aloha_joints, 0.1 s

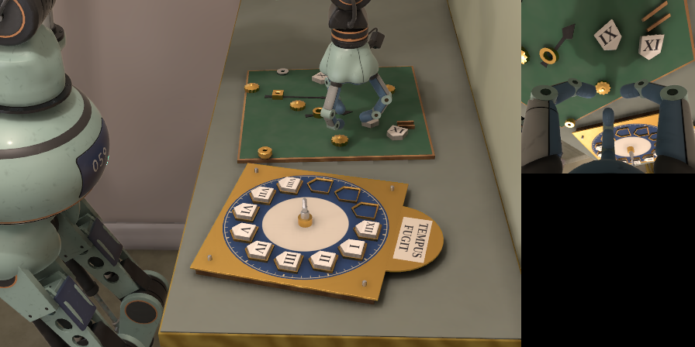R joints -4 36 94 -1 43 63, 519 40 53, -1 -1 -100, 54 -84 0, 38, tips 0 -27 133, 23 14 133, -24 14 133. Torso joints 287. Base. Camera 597 -1147 781, -16 80 -57, 99 16 -5
[-0.077, 0.625, 1.648, -0.020, 0.754, 1.098, 0.27, 0.000, -0.027, 0.133, 0.023, 0.014, 0.133, -0.024, 0.014, 0.133, 0.287, 0.000, 0.000, 0.000]

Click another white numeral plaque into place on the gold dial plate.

[-0.138, 0.681, 1.544, -0.017, 0.807, 1.190, 0.27, 0.000, -0.027, 0.133, 0.023, 0.014, 0.133, -0.023, 0.014, 0.133, 0.287, 0.000, 0.000, 0.000]
